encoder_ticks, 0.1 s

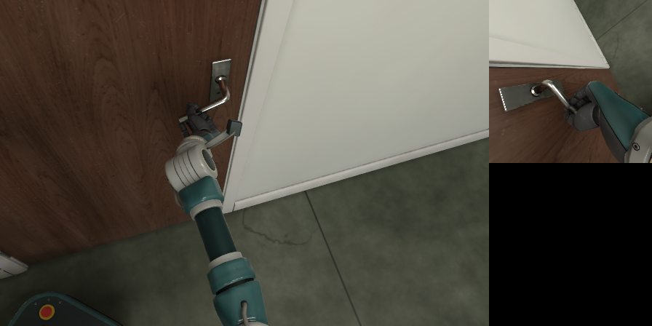R joints 79 60 -86 107 -125 41 -9, 648 -139 983, 63 76 -18, 35 -48 -81, 0, tips 15 41 123, 21 53 124, 4 53 124, -12 57 121, -28 56 109. Torso joints 653. Camera 217 -373 1786, 42 9 -90, 44 -89 12
2942,2727,1075,3265,623,2516,1940,0,15,41,123,21,53,124,4,53,124,-12,57,121,-28,56,109,653

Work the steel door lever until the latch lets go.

2921,2724,1058,3274,473,2515,1993,0,15,43,122,20,53,124,4,54,125,-13,56,121,-27,55,109,654
